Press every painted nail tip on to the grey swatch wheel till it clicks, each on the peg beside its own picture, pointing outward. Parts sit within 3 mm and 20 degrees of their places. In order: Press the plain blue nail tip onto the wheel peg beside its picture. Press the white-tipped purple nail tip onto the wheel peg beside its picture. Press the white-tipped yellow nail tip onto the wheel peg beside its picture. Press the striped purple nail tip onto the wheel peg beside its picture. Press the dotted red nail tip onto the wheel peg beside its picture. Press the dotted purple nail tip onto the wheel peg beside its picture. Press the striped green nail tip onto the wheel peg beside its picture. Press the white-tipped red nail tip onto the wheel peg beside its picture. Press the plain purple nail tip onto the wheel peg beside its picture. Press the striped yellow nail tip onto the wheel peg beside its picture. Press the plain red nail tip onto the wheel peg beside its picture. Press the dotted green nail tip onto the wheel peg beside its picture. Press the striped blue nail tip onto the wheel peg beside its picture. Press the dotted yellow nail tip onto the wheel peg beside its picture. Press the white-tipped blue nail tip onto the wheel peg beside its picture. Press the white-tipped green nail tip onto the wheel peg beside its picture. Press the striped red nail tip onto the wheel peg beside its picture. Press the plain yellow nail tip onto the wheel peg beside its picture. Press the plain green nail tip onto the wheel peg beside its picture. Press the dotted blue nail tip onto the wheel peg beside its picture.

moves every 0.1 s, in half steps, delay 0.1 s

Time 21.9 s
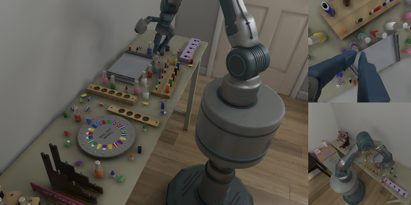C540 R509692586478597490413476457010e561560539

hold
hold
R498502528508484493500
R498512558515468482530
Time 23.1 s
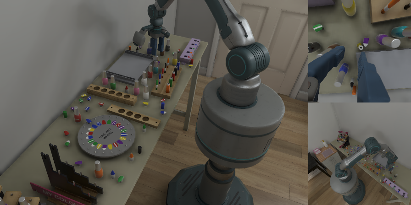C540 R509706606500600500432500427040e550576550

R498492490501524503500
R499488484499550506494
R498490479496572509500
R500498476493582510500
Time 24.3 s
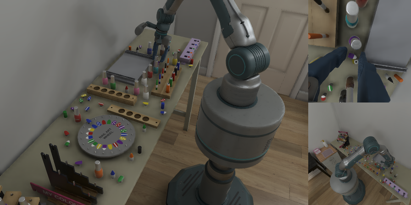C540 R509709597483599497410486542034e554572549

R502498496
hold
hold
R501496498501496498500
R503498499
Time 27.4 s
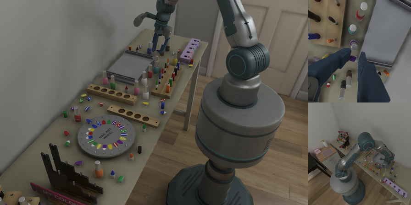C540 R508692591484599497407486534025e558561538

R469488389502464496500
R469500385502462496500
R470502383502460496500
R469502385502460496500
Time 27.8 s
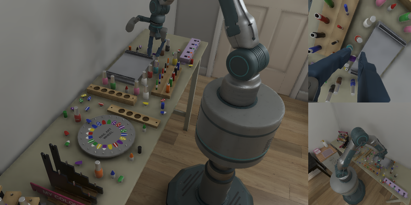C540 R502688570488599496401488510025e556555526

R470502383501462498500
R469502385501462498500
R472502384499462497500
R471502386499462497500
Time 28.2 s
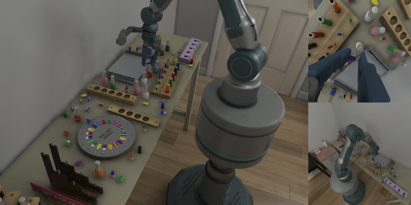C540 R495689546492600495402491482025e552552515

R471502386499462497500
R471502386498462499500
R473504386498462499500
R473508386496462498500
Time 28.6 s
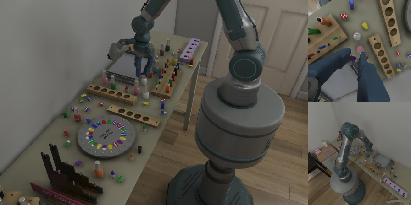C540 R489690522496600494410493456025e547551504

R473510386497460497500
R473512386496462498500
R475510387496462498500
R474512389496462498500
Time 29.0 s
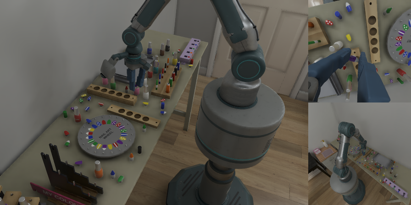C540 R483692499500600493426495433025e542553494

R472510388496462498500
R472512388494462499500
R474510389494462499500
R474512389494462499500
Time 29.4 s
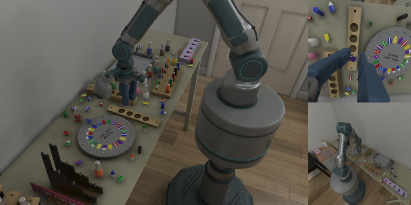C540 R478695476503600492446495416025e536556483

R474510389494462499500
R474512389494462499500
R473510391494462499500
R473510391494462499500
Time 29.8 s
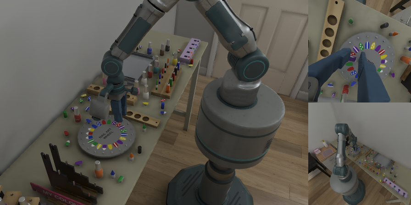C540 R472698453507599490471493404025e530562471

R475510392494462499500
R476512394494464499500
R478512400491466500500
R482512424493474501500
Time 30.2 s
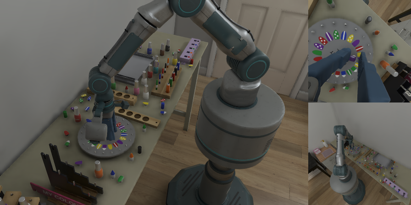C540 R467700431511599490498490401025e525570460

R489512451496482500500
R495506478
R499502493
hold
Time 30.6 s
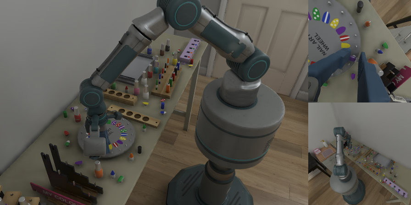C540 R464703419513599489512487402025e522576454

hold
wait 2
R504496502
R505496504
hold
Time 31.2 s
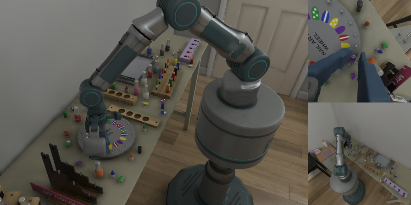C540 R464703419513598488512487402025e522576454

hold
hold
R503504497500496500500
R503508497500494500500
R503512497500494500500
